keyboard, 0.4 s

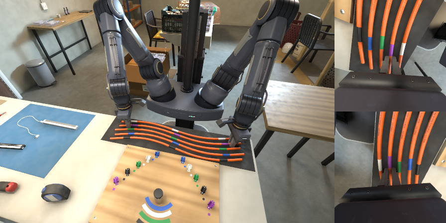R -198 584 535, 0 100 0, 4 0 -100, 8. L 283 585 419, 0 100 0, -5 0 100, 8. Base. Camera 599, -1 68 73, 100 1 0

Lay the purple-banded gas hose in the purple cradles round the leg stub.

R> r11 x8 L> r11 x8
